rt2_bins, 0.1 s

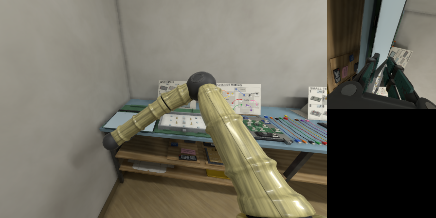R 774 95 78, 86 -38 -34, 32 -13 94, 22. Base. Head -8 27. Camera 141 -13 544, 88 -12 -46, -13 -99 0

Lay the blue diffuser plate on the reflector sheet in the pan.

0 130 133 124 121 114 128 205 128 128 128 128 128
